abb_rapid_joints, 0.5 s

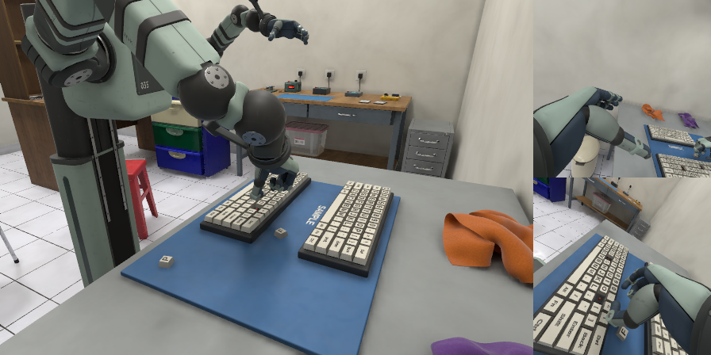R joints 124 31 -2 82 -35 -49 -59, 497 -260 64, -27 13 -95, 43 90 0, 15, tips 14 20 91, 14 58 91, 6 37 62, -8 34 55. L joints 150 92 64 130 43 -9 -3, 446 222 343, 22 -88 -42, -98 -20 -10, 81, tips 13 10 103, 18 -89 104, 3 -89 105, -11 -90 102. Torso joints 686. Base. Camera 620 -776 311, -21 90 -37, 97 23 0
T_ROB_R: MoveAbsJ [123.9,31.3,-1.9,81.5,-34.8,-49.1,-59.5], vmax, fine, tool0;
T_ROB_R: g_MoveTo 14.8;
T_ROB_R: Set_thumb [13.7,20.1,90.7];
T_ROB_R: Set_index [14.2,58.4,91.4];
T_ROB_R: Set_middle [5.6,36.7,62.0];
T_ROB_R: Set_ring [-8.4,33.8,55.4];
T_ROB_L: MoveAbsJ [149.9,92.1,64.2,129.6,42.5,-9.2,-2.5], vmax, fine, tool0;
T_ROB_L: g_MoveTo 80.6;
T_ROB_L: Set_thumb [12.6,10.3,103.3];
T_ROB_L: Set_index [17.8,-89.0,104.3];
T_ROB_L: Set_middle [3.4,-89.5,105.3];
T_ROB_L: Set_ring [-10.6,-90.1,102.1];
Set_torso [686.0];
Set_base [0.0,0.0,0.0];

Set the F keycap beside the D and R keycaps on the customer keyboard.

T_ROB_R: MoveAbsJ [117.8,33.9,-2.1,74.3,-33.6,-41.5,-60.9], vmax, fine, tool0;
T_ROB_R: g_MoveTo 15.0;
T_ROB_R: Set_thumb [14.0,19.7,89.9];
T_ROB_R: Set_index [14.2,58.5,91.4];
T_ROB_R: Set_middle [5.6,36.7,61.5];
T_ROB_R: Set_ring [-8.4,33.8,55.5];
T_ROB_L: MoveAbsJ [149.9,92.2,64.2,129.7,42.6,-9.2,-2.5], vmax, fine, tool0;
